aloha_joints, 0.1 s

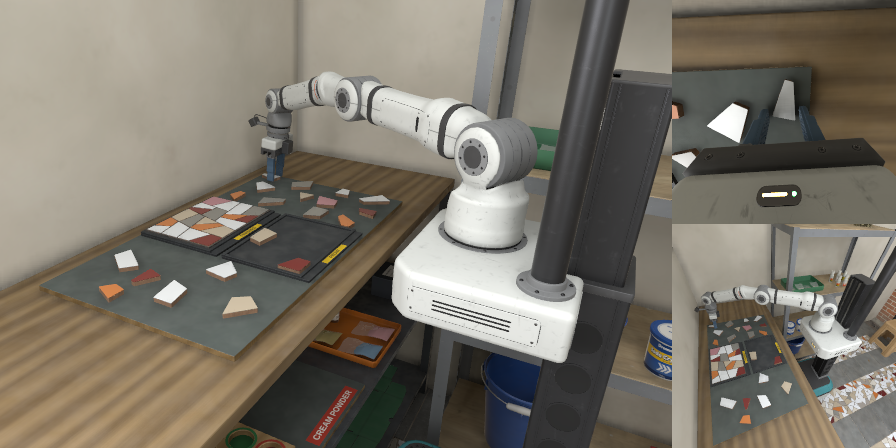R joints 28 81 26 3 69 -33, 757 -353 31, 8 1 -100, 7 -100 0, 43. Torso joints 591. Base. Camera -115 985 573, 41 -82 -40, -89 -46 4
[0.483, 1.415, 0.454, 0.052, 1.203, -0.568, 0.39, 0.591, 0.000, 0.000, 0.000]

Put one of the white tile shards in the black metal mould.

[0.483, 1.398, 0.493, 0.053, 1.173, -0.570, 0.25, 0.591, 0.000, 0.000, 0.000]
